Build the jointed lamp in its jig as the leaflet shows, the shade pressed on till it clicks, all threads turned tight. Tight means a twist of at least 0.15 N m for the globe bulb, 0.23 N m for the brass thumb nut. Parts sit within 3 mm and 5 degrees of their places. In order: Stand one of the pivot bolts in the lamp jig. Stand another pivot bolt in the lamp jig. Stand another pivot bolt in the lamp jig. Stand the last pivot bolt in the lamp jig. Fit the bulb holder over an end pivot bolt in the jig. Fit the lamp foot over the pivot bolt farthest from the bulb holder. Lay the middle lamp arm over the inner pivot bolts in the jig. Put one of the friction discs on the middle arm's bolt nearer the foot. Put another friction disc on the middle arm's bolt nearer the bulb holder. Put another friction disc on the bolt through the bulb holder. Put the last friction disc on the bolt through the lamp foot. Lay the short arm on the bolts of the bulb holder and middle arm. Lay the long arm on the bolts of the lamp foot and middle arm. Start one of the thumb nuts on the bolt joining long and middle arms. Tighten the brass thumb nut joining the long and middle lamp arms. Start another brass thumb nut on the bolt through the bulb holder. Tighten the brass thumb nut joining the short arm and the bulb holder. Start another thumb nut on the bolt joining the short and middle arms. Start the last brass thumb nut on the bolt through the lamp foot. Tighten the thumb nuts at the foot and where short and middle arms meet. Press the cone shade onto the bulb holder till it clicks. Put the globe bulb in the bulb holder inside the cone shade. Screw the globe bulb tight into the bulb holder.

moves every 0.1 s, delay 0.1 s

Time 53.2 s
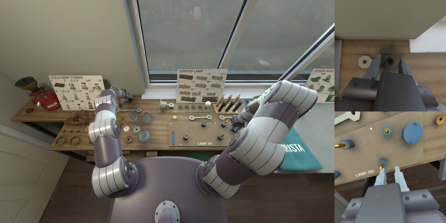C554 R607671336499600500600501492026e579560302 L411691427510580560599500483050e425610335 E500554

L501519501
L501521502
L500517502
L500512502
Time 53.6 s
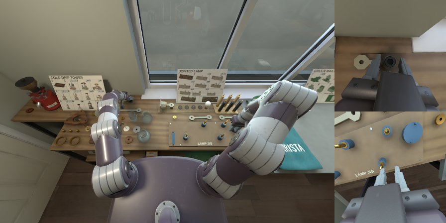C554 R607671336499600500600501492026e580560302 L411699428510579560599500484050e425619335 E500554

hold
L501501499
hold
hold
